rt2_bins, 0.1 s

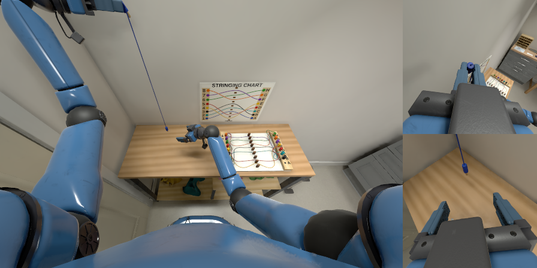R 601 100 952, 43 69 -58, 85 -53 0, 94. L 675 254 1508, 57 -80 -20, -81 -58 0, 14. Base. Camera 105 -1 1597, 60 -1 -80, -1 -100 0

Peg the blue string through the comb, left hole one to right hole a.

0 128 128 128 128 128 128 1 128 128 128 128 128 128 255 128 128 128
